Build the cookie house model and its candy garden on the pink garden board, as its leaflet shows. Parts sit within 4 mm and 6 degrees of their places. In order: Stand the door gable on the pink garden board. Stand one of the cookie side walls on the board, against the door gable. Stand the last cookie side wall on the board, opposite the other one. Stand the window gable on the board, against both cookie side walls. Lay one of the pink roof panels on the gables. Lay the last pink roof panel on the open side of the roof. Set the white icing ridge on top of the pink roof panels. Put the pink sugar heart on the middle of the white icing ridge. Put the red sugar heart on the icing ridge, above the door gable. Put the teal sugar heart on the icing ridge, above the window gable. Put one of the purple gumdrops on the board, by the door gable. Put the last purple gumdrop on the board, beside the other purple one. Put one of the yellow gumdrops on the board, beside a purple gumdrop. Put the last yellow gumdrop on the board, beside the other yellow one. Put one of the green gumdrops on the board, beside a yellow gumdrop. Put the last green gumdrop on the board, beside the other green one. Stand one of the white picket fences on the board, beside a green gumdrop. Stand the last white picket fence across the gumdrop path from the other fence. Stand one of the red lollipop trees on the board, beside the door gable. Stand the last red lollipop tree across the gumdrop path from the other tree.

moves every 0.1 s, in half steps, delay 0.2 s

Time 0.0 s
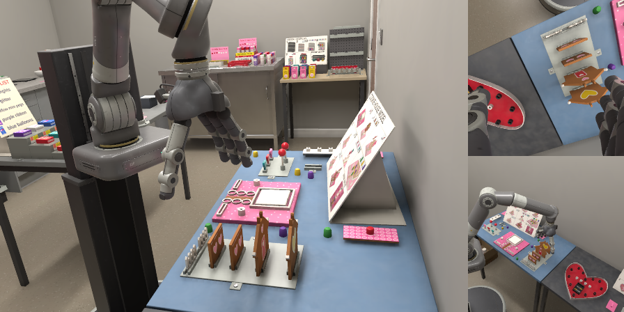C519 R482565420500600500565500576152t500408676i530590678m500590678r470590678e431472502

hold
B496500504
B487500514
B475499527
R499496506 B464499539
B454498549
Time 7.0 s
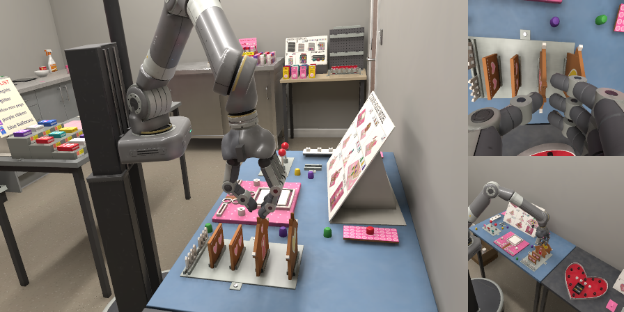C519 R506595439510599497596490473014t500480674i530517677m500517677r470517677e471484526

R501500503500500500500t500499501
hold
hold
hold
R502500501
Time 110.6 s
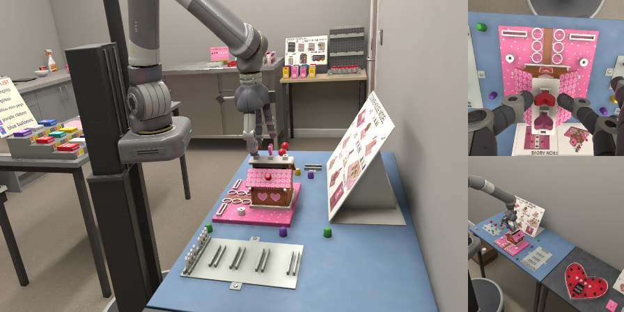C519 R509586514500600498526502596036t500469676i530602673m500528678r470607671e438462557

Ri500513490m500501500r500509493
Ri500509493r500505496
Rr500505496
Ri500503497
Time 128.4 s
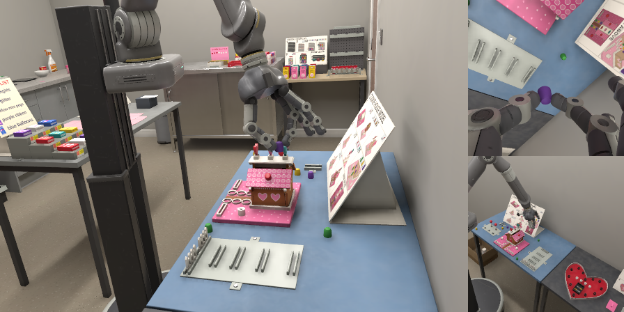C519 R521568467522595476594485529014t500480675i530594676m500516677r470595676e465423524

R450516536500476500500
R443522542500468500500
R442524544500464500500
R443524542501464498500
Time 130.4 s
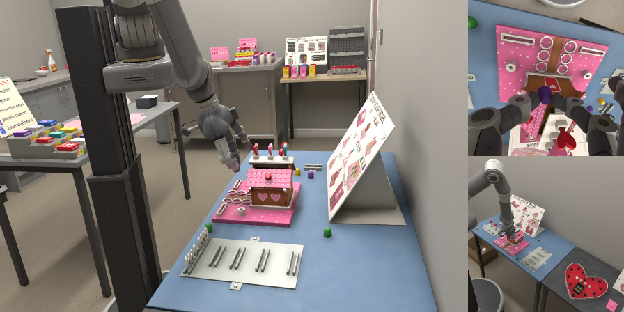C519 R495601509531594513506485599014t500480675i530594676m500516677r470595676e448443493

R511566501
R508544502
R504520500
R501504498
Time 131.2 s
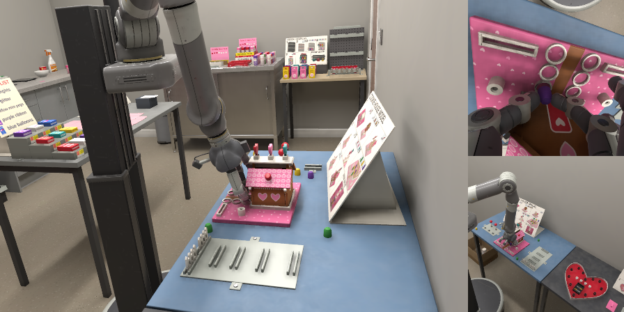C519 R498620509529595514502485599013t500480675i530594676m500516677r470595676e462457489

R502504501491498500500e537496520
R504506502e529502514
R500508500e515506505
R496510498e509510500
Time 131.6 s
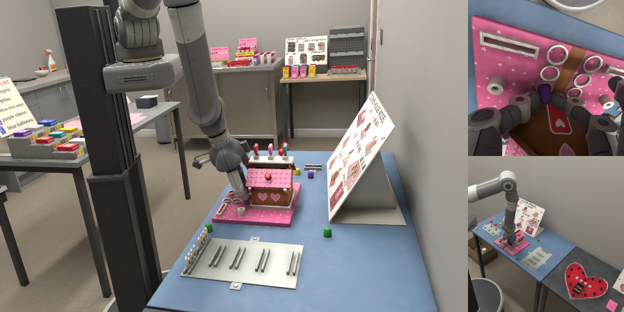C519 R499620509529595511501489599013t500480675i530594676m500516677r470595676e467457492

R500510500
R502508501
hold
hold
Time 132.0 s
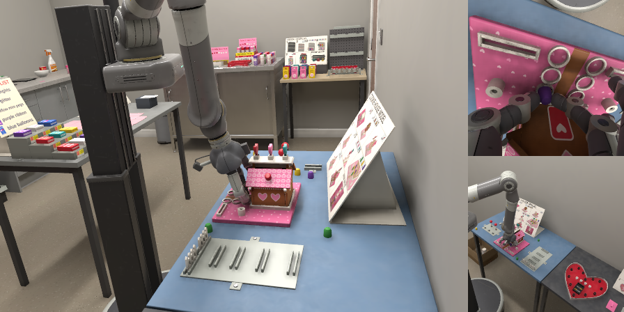C519 R498623509529595510501489599013t500480675i530594676m500517677r470595676e469459491

Rm500490496
Rt500503499m500496499
Rt500499500m500501500
Rt500498500m500502500
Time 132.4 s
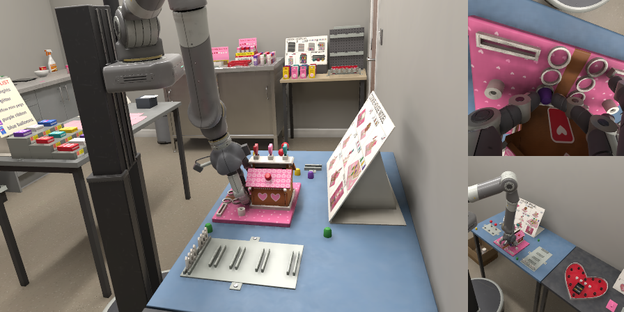C519 R498623509529595510501489599014t500480675i530594676m500517678r470595676e469459491

Rt500497500m500503500
Rt500496500m500503500
Rt500495500i500512494m500505500r500512494
Rt500497500i500517491r500520489
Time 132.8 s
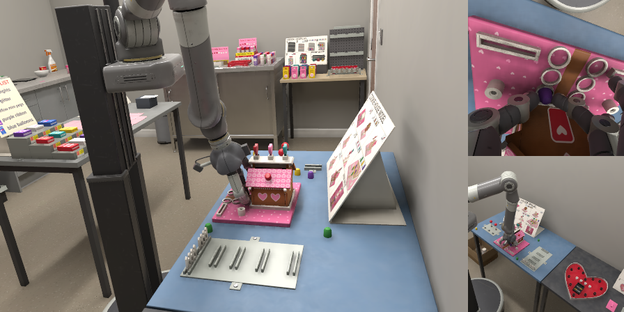C519 R498623509529595510501489599019t500477675i530594676m500520678r470595676e469459491

Rt500497500i500521488m500503500r500520488
Rt500498501i500515490m500502500r500516489
Rt500498501i500512491r500511491
Rt500498501i500509493r500507494
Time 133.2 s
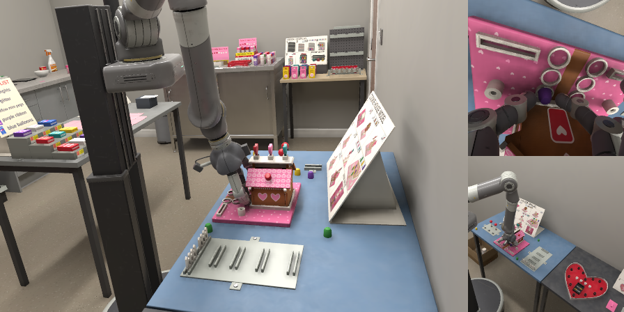C519 R498623509529595510501489599027t500474675i530615665m500524678r470617664e469459491

Rt500498501r500504496
Rt500498501
Ri500501499
R500498500r500501499
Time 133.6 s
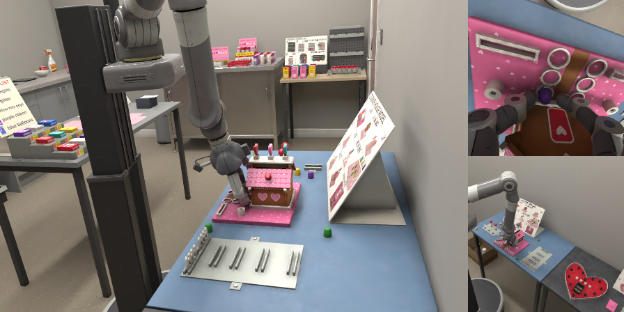C519 R498623509529595510501489599028t500473676i530624657m500525678r470624658e469459491

R496480500
R488454501t500498500
R482428505t500500499
R480410506
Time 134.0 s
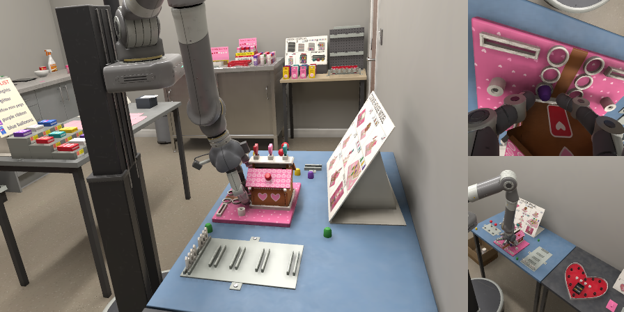C519 R497618509529595510501489599030t500472676i530624657m500525678r470624657e466454493

R484400510t500501500
R492398516
R509404524
R527414532
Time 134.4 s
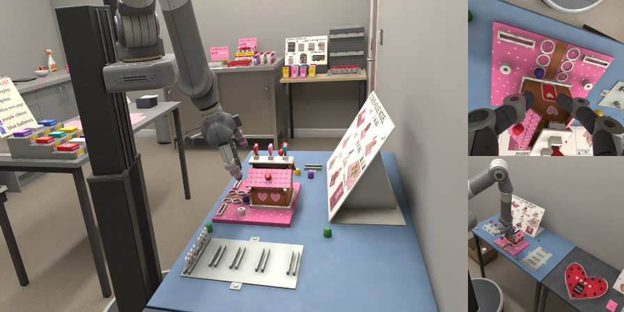C519 R494596511529595510501490599029t500472676i530624657m500525678r470624657e451434501

R549434543502502501500
R567452551503504499500
R569476550501506498500
R558498541500508500500
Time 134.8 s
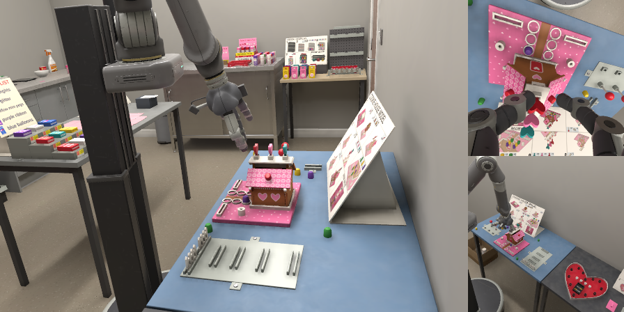C519 R504580520529595509503489599029t500473676i530624657m500525678r470624657e446423512

R552508535500510500500
R547512531500510500500
R546520528497510501500e569512541
R544528529497510501500e574518541
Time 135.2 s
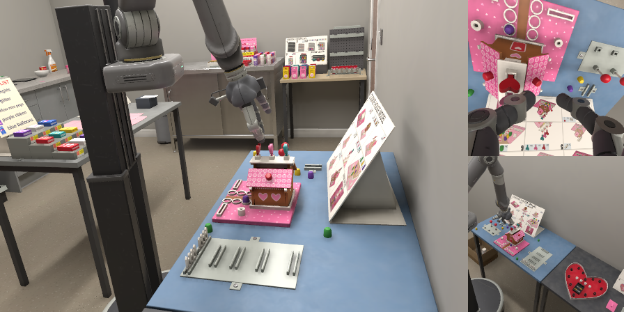C519 R517582529529595507511490599029t500473676i530624657m500525678r470624657e462422522

R549532532497512501500e578522545
R556540540497512501500
R566548548498510499500
R569554556498508499500
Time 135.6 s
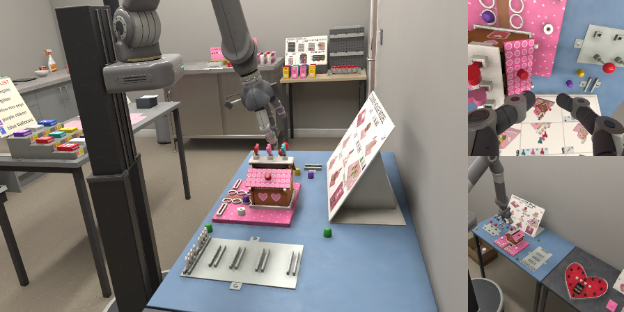C519 R526589535529596503519491598029t500473676i530624657m500525678r470624657e479428531

R568556558497506501500
R565560555
R562566551500502500500
R553572538
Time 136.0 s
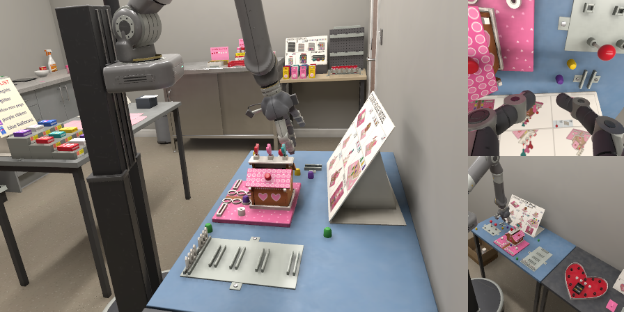C519 R543603549529596501524492597029t500473676i530624657m500525678r470625657e497439545

R544574525
R530564512
R518546504
R509524500
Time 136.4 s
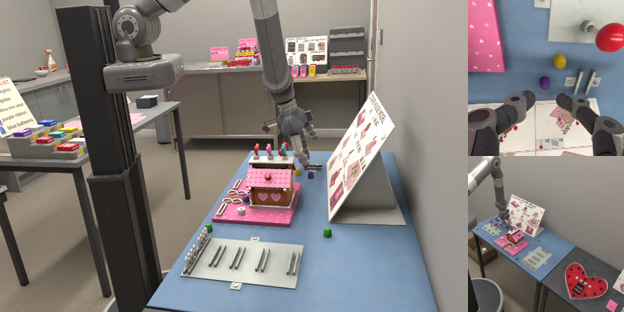C519 R552619554528596501524492597029t500473676i530624657m500525678r470624657e509455550

R501508498
hold
hold
R503512499e505512494
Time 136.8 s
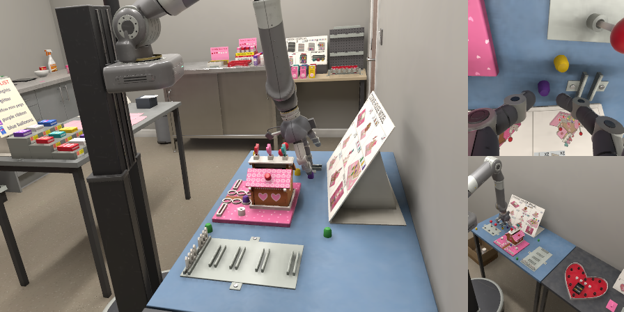C519 R553621554529596501524492597029t500473676i530624657m500525678r470624657e511458550

R506524501e510524493
R507526499e510524498
R505520498e508520497
R503510499e504510497
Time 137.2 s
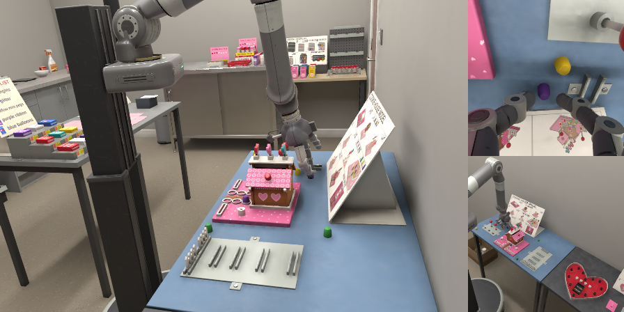C519 R554625554529596501524491597029t500473676i530624657m500525678r470624657e512462549

Re501504498
hold
hold
R500500500t500505500m500496500
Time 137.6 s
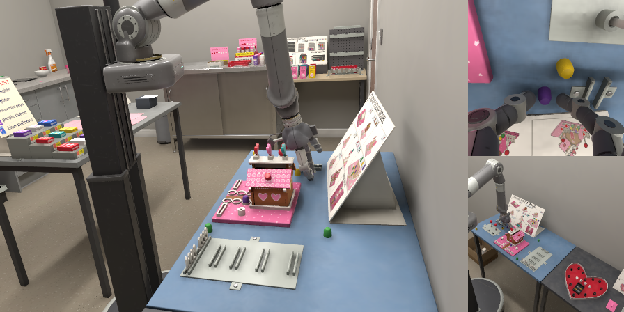C519 R554626553529596501524491597029t500473676i530624657m500525678r470624657e513463549

hold
Rt500505500m500496500
Rt500505500m500496500
Rt500505500m500496500
Rt500505500m500496500
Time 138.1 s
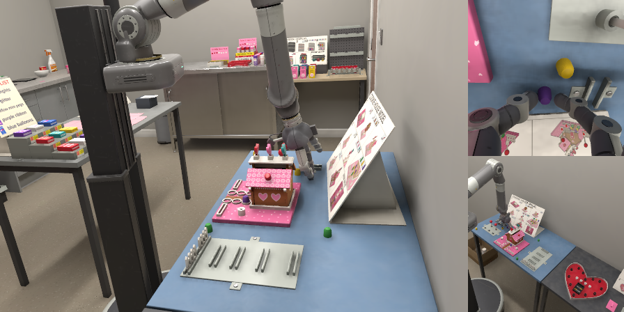C519 R554626553529596501524491597020t500478676i530624657m500521678r470624657e513463549

Rt500501500m500499500
Rt500504498i500498502m500493497r500498502
Rt500507497i500493506m500488495r500495505
Rt500509496i500493506m500485494r500493506
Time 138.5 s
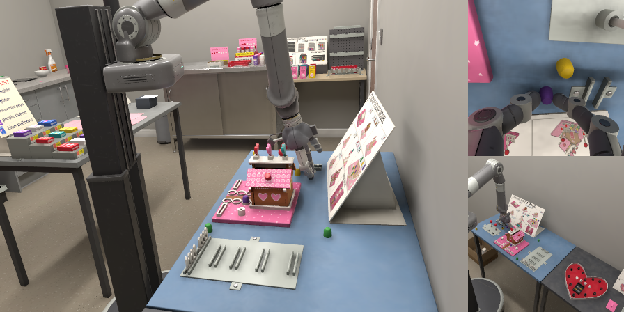C519 R554626553529596501524491597016t500480676i530624657m500520678r470624657e513463549

R500486500i500492506m500486495r500492506
R500462500t500509497i500492506m500486495r500492506
R497436501i500492506r500492506
R491412500500502500500i500492505r500492505
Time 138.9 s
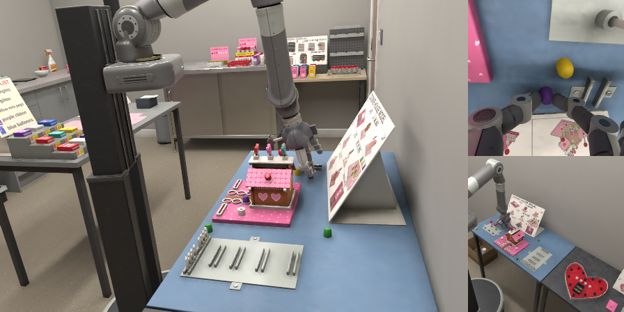C519 R554622553529596501524491597013t500481675i530615665m500518677r470615664e511460549

R479406501i500492505r500492505
R464414505i500492505r500492505
R448438507500502500500i500492505r500492505
R434468509i500492504r500492505
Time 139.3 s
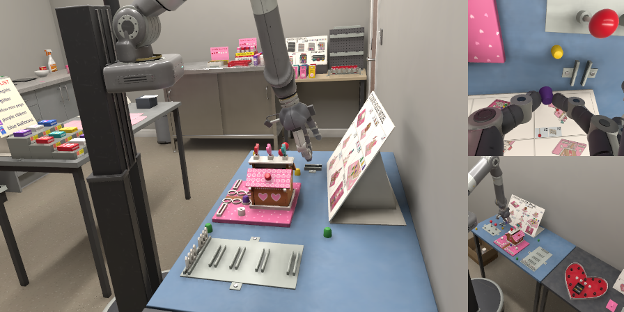C519 R549603554529596501525491597013t500482676i530605671m500518678r470606671e501442552

R421498509499504502500
R408524508e502506486
R402538503500504500500i500497501e513524467
R401542489500504500500e519534460
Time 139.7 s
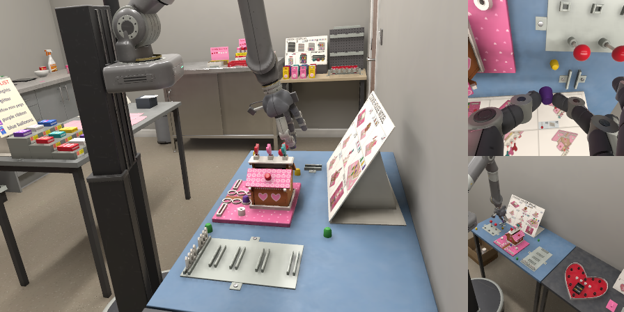C519 R532601556529596500527492596013t500482676i530597675m500518678r470598675e497437551

R407538472502504501500e516538448
R416534452502504501500e506540430
R430532432500504500500e494538413
R444530416500504500500
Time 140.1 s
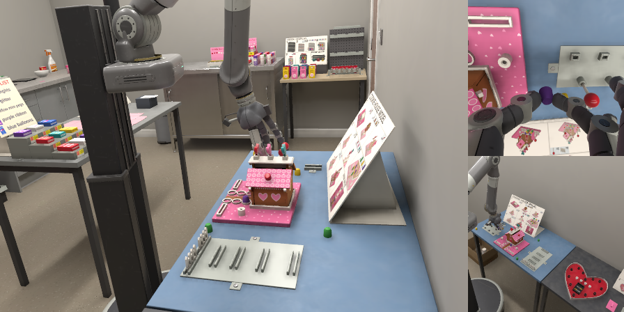C519 R512609550529596499530491595013t500482676i530595676m500518678r470598676e500445539

R460528411500504500500
R478528410500504500500
R489526424499504502500
R496524447
